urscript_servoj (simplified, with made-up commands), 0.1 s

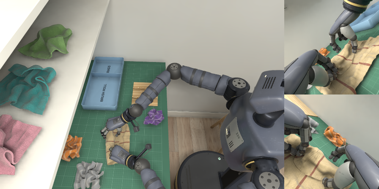R joints 87 30 -104 80 43 -33 63, 711 -82 806, 26 14 -96, 91 30 29, 53, tips 15 13 124, 23 81 125, 6 81 125, -10 40 66, -21 39 59. L joints 72 31 -90 88 19 -30 67, 673 15 802, 38 -28 -88, -78 42 -47, 0, tips 16 -42 124, 24 -53 125, 6 -52 125, -10 -42 59, -22 -40 54. Torso joints 568. Base. Camera 513 447 1840, 3 -63 -78, -100 -4 0
right: servoj([1.5104, 0.5186, -1.8101, 1.3924, 0.7585, -0.5798, 1.1001])
right: rq_move(114)
right: set_thumb([0.015, 0.013, 0.124])
right: set_index([0.023, 0.081, 0.125])
right: set_middle([0.006, 0.081, 0.125])
right: set_ring([-0.010, 0.040, 0.066])
right: set_little([-0.021, 0.039, 0.059])
left: servoj([1.2574, 0.5390, -1.5648, 1.5423, 0.3375, -0.5259, 1.1754])
left: rq_move(255)
left: set_thumb([0.016, -0.042, 0.124])
left: set_index([0.024, -0.053, 0.125])
left: set_middle([0.006, -0.052, 0.125])
left: set_ring([-0.010, -0.042, 0.059])
left: set_little([-0.022, -0.040, 0.054])
set_torso([0.568])
set_base([0.000, 0.000, 0.0000])

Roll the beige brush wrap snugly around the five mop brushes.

right: servoj([1.5635, 0.4727, -1.8634, 1.3198, 0.9991, -0.5904, 0.9466])
right: rq_move(119)
right: set_thumb([0.015, 0.014, 0.124])
right: set_ring([-0.010, 0.040, 0.065])
right: set_little([-0.021, 0.039, 0.058])
left: rq_move(254)
left: set_thumb([0.016, -0.046, 0.122])
left: set_index([0.024, -0.052, 0.124])
left: set_middle([0.006, -0.050, 0.124])
left: set_little([-0.021, -0.040, 0.054])
set_base([0.000, 0.000, -0.0002])
